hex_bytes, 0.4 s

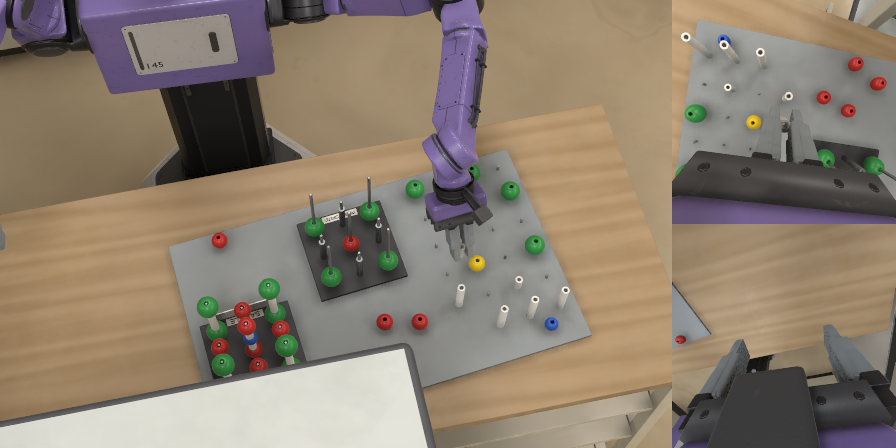R -664 1453 744, 0 100 0, -99 0 -13, 94. L 154 1584 781, 13 90 -41, -96 0 -30, 13. Base. Camera 2542, -4 88 47, 100 4 0

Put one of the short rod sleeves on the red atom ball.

800800800800800800000633B7E56D800800800ED2800800800
